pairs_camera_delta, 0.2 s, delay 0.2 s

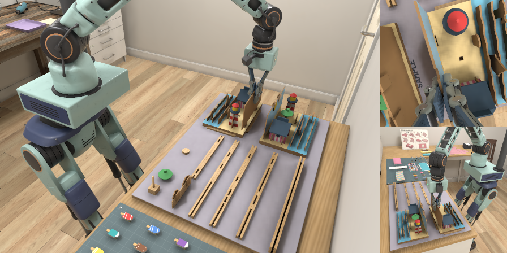R 225 -103 1052, -1 80 60, -89 -28 37, 2. Base. Camera 662, 1 -80 -60

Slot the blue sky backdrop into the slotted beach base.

position x=-1 y=+7 z=+4 rotation rx=+0.0 ry=+0.1 rz=+0.7 grip=-2
